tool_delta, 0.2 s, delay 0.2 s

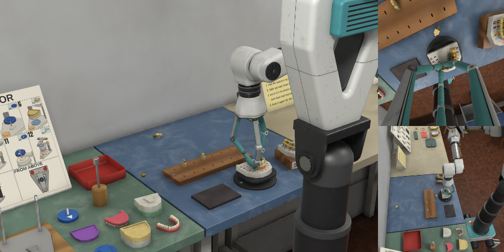R 169 803 1502, 7 100 -3, 96 -7 -28, 6, tips 0 -2 198, 11 6 199, -12 7 199. Base. Camera 869, 0 42 91, 100 1 0

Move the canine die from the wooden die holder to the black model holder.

R500500503500500500494t500504498i490497497m510496496 B500500500
